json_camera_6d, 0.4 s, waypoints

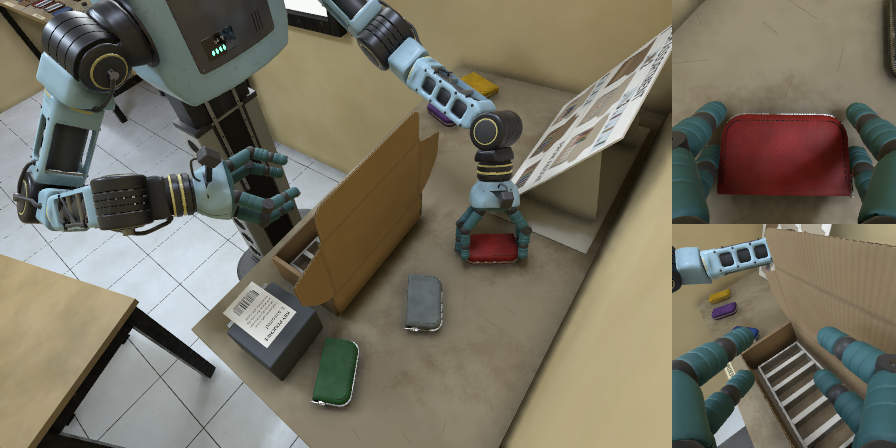R -84 -65 584, 90 -16 41, 34 85 -40, 45, tips 19 -29 131, 19 32 131, -19 32 131, -19 -32 131. L 300 46 714, 8 96 27, -98 4 17, 86, tips 19 53 133, 19 -50 134, -19 -57 132, -19 58 132. Base. Camera 659, -16 -61 -78
{"right": {"position": [-0.084, -0.065, 0.584], "rotation": [0.289, -0.497, -0.818, 0.339, 0.852, -0.398], "gripper": 0.045, "thumb": [0.019, -0.029, 0.131], "index": [0.019, 0.032, 0.131], "middle": [-0.019, 0.032, 0.131], "ring": [-0.019, -0.032, 0.131]}, "left": {"position": [0.300, 0.046, 0.714], "rotation": [-0.153, 0.283, -0.947, -0.985, 0.037, 0.170], "gripper": 0.086, "thumb": [0.019, 0.053, 0.133], "index": [0.019, -0.050, 0.134], "middle": [-0.019, -0.057, 0.132], "ring": [-0.019, 0.058, 0.132]}, "base": [0.000, 0.000, 0.000]}

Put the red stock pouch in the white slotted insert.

{"right": {"position": [-0.001, -0.134, 0.635], "rotation": [0.502, -0.263, -0.824, 0.253, 0.956, -0.150], "gripper": 0.043, "thumb": [0.019, -0.030, 0.131], "index": [0.019, 0.030, 0.130], "middle": [-0.019, 0.030, 0.130], "ring": [-0.019, -0.030, 0.130]}, "left": {"position": [0.291, 0.015, 0.686], "rotation": [-0.155, 0.280, -0.948, -0.984, 0.039, 0.172], "gripper": 0.086, "thumb": [0.019, 0.053, 0.133], "index": [0.019, -0.049, 0.134], "middle": [-0.019, -0.048, 0.133], "ring": [-0.019, 0.049, 0.134]}, "base": [0.000, 0.000, 0.000]}
